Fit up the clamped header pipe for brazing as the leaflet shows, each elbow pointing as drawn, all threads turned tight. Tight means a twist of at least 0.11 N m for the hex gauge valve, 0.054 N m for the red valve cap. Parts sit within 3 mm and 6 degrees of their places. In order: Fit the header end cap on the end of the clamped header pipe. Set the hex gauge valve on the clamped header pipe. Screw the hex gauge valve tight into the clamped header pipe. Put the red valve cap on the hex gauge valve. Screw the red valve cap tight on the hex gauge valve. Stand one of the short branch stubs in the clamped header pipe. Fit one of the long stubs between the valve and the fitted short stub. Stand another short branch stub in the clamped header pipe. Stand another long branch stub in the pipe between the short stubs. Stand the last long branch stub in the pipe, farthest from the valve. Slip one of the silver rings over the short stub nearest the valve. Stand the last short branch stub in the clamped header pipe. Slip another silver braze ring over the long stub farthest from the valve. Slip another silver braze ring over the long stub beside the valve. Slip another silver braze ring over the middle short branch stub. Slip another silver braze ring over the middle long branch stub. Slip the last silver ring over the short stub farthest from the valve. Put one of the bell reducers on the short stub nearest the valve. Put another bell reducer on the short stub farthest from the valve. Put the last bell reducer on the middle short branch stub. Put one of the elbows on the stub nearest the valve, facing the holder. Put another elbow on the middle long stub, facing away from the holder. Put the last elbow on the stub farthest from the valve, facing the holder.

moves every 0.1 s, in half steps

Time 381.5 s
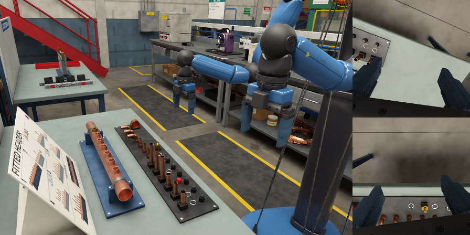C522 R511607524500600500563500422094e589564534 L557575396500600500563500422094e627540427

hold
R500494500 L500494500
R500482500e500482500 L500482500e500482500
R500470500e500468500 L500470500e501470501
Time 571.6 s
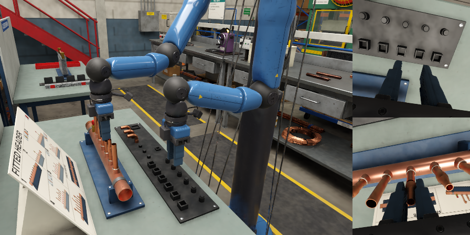C522 R442604447500600500547500412018e493542508 L503612425500600500547500412032e575564456

hold
hold
R500504500
R500508500
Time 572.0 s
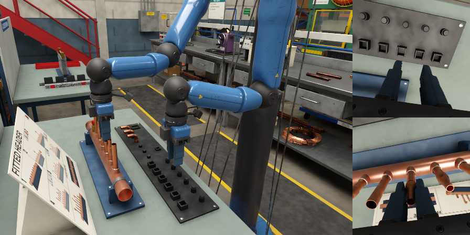C522 R442604447500600500547500412018e493542508 L503612425500600500547500412032e575564456

R500510500
R500508500
R501508501
R501510501
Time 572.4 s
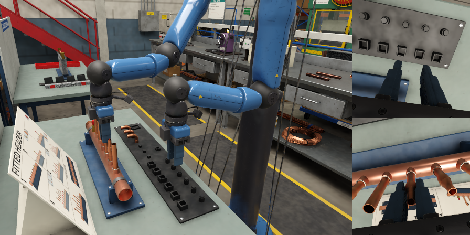C522 R442606447500600500547500412018e493542508 L503612425500600500547500412032e575564456

R500512500
R500510500
R500506500
hold
hold
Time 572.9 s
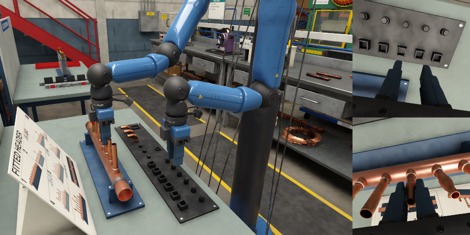C522 R442608447500600500547500412018e493542508 L503612425500600500547500412032e575564456

R500502500500500500516
hold
hold
hold
hold
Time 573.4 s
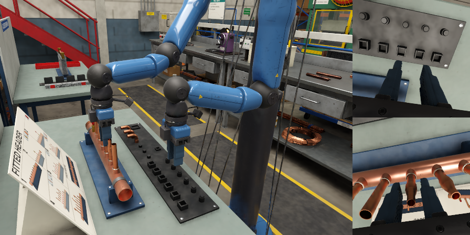C522 R442608447500600500547500412034e493542508 L503612425500600500547500412032e575564456

hold
R509500505
R522502511
R534506522500504500500
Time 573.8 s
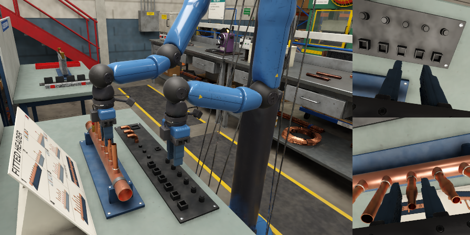C522 R444609447500600500547500412034e495544510 L503612425500600500547500412032e575564456

R539510535500512500500
R533514553500536500500
R521516572500570500500
R512516586500592500500
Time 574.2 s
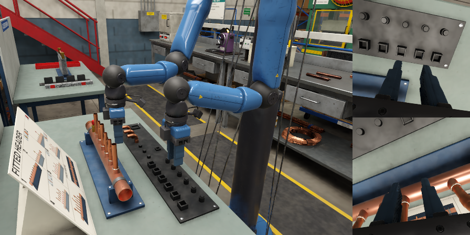C522 R451611457500600500528500404034e503553521 L503612425500600500547500412032e575564456

R505518593501602499500
R498520595501606499500
R496520595500606500500
R494518594500606500500 L500500500
